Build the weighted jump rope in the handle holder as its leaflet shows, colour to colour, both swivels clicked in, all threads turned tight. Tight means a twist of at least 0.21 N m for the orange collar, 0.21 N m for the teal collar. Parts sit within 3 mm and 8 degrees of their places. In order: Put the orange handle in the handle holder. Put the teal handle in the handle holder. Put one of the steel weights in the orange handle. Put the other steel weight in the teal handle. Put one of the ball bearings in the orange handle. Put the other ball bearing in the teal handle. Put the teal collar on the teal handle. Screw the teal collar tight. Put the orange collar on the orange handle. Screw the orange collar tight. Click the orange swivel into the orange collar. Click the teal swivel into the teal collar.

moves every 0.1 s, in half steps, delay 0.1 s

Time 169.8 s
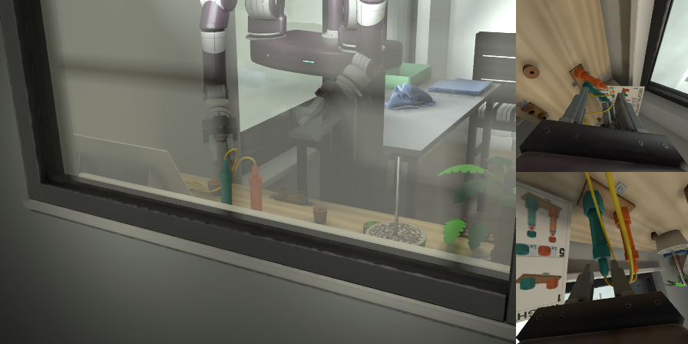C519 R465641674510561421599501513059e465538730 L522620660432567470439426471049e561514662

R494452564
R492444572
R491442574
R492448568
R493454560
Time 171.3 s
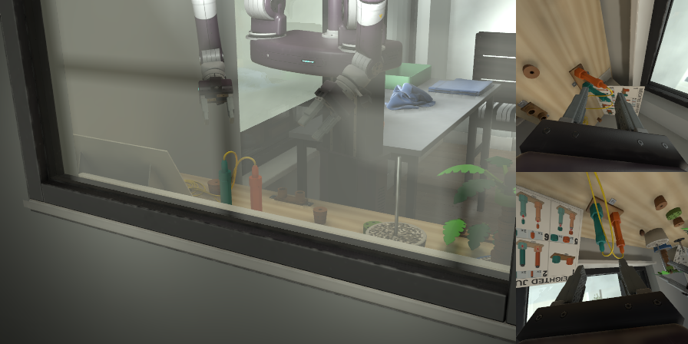C519 R462622699510561422599501514059e458518747 L522620660433567470439426471049e561514662

hold
hold
hold
hold
hold
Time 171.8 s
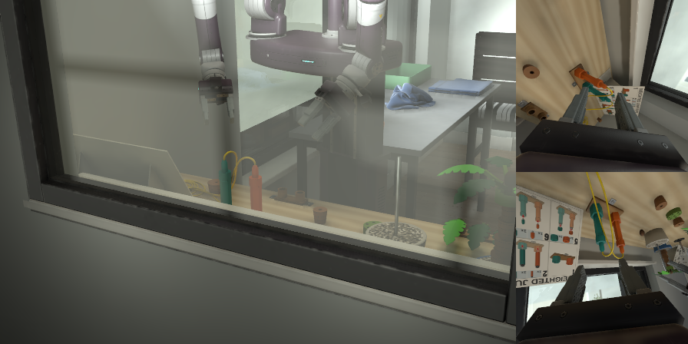C519 R462622699510561422599501514059e458518747 L522620660433567470439426471049e561514662

hold
hold
hold
hold
hold
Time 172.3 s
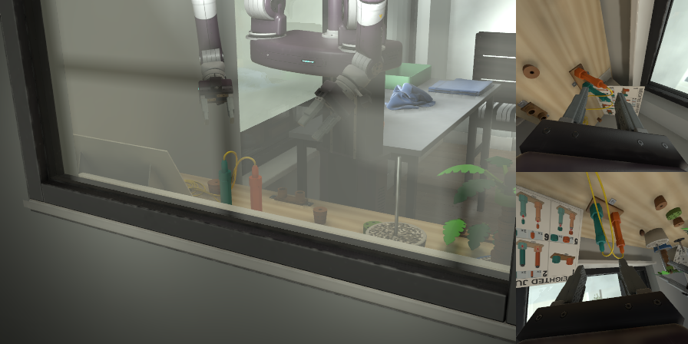C519 R462622699510561422599501514059e458518747 L522620660433567470439426471049e561514662

hold
hold
hold
hold
hold
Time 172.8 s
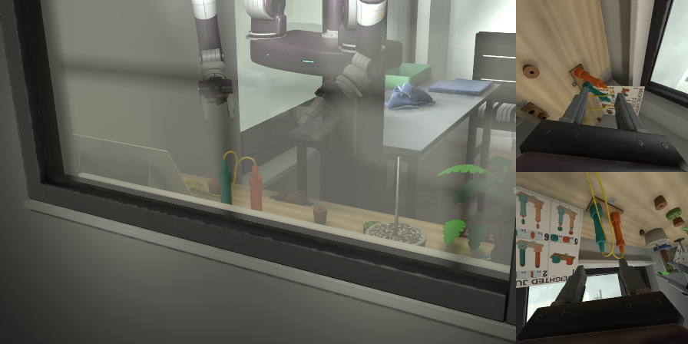C519 R462622699510561422599501514059e458518747 L522620660433567470439426471049e561514662

hold
hold
hold
hold
hold
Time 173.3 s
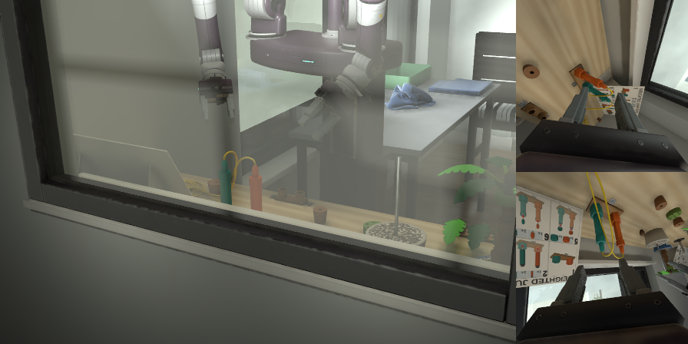C519 R462622699510561422599501514059e458518747 L522620660433567470439426471049e561514662

done
